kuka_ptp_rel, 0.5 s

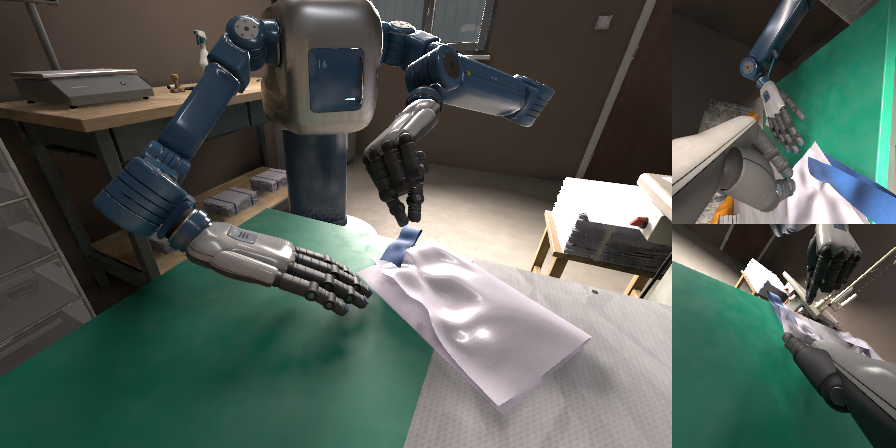R joints 38 37 -23 81 83 -79 -67, 795 -310 670, 17 11 -98, 20 97 14, 42, tips 79 147 106, 38 203 137, 6 218 145, -25 206 139, -57 174 121. L joints 69 28 -72 107 48 -59 -9, 764 -65 811, 53 7 -85, -21 98 -5, 0, tips 20 -53 176, 25 -76 179, 9 -62 101, -14 -57 90, -30 -56 81. Torso joints 187. Camera 1182 -333 1062, -83 27 -49, 31 95 0

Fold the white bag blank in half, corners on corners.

R: GRIP(41.6)
L: PTP_REL {A1 -1.93, A2 -0.50, A3 -0.82, A4 -0.31, A5 -2.52, A6 1.05, A7 0.62}
L: GRIP(28.2)
L: SET_thumb({thumb_x 0.0, thumb_y 13.4, thumb_z 0.1})
L: SET_index({index_x -2.2, index_y -13.7, index_z -1.3})
L: SET_middle({middle_x 0.0, middle_y 0.0, middle_z 2.1})
L: SET_ring({ring_x -0.9, ring_y 0.2, ring_z 2.3})
L: SET_little({little_x -0.3, little_y -0.2, little_z 2.5})
